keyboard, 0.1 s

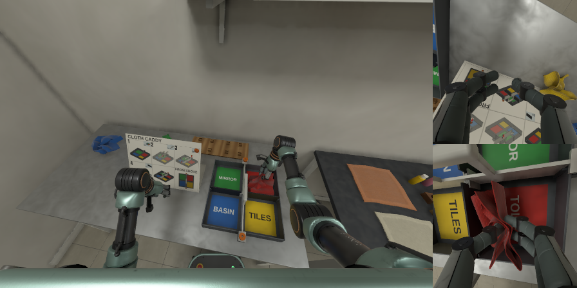R 252 711 387, -22 96 -17, 16 21 96, 0, tips 0 -9 145, 12 7 146, -12 9 145. L -247 623 253, 0 98 21, -98 4 -17, 20, tips 0 19 146, 12 -18 146, -12 -18 146. Base. Head 0 49. Camera 1610, 0 75 66, 100 0 0

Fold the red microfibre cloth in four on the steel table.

R> f2 w2
